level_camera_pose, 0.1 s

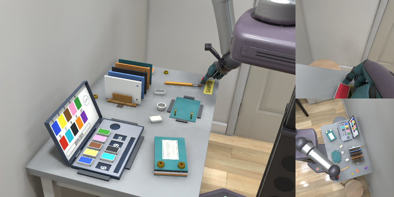R 290 687 1246, -45 87 22, 44 0 90, 23, tips 15 20 124, 15 74 125, 7 44 72, -10 40 64, -21 39 57. Base. Camera 705, 2 54 84, 100 -4 0
R572672562455587522544500590023t500500500i500500500m500500500r500500500l500500500 B500500500

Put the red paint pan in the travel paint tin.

R571667561455587522543500590008t501505499i501495499m500500497r500500498l501501498
